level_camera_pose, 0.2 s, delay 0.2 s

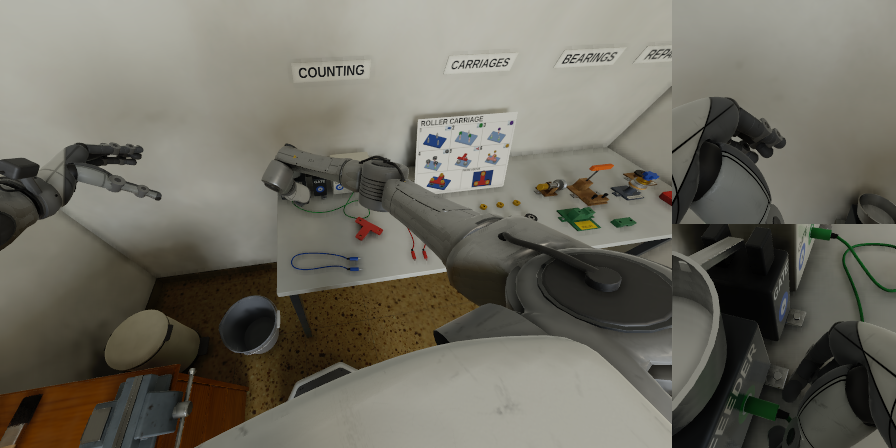R -169 640 652, -44 79 42, 89 42 14, 12, tips 16 31 122, 18 72 124, 7 47 79, -11 43 71. L -392 290 371, 51 63 59, 60 24 -77, 104, tips 9 10 133, 25 -112 135, 7 -113 135, -11 -113 131. Base. Camera 678, 0 78 63, 100 0 0
R458660413456579542589542514012t500500500i500500500m500500500r500500500 L402572343551563559560524423104t500500500i500500500m500500500r500500500 B500500500

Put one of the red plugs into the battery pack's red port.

R458659413456579542590542514011i500498500m500500501
